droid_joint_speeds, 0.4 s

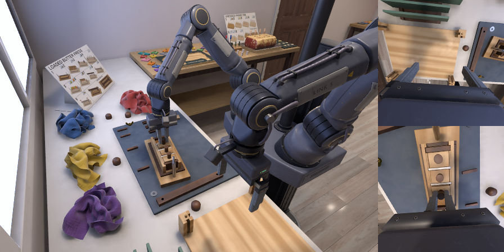R joints 4 38 13 98 -33 51 -55, 486 -173 909, 0 5 -100, 99 -12 0, 16. L joints -7 20 -5 89 -19 72 9, 471 250 1064, 0 0 -100, 0 -100 0, 110. Torso joints 528. Base. Camera 743 493 1486, -40 -71 -58, -88 48 2

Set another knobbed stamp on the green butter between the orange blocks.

[-0.11, 0.06, -0.08, -0.02, -0.10, 0.04, 0.12, 1.00, 0.00, 0.00, 0.00, 0.00, 0.00, 0.00, 0.00, 0.00, 0.000, 0.000, 0.000, 0.000]
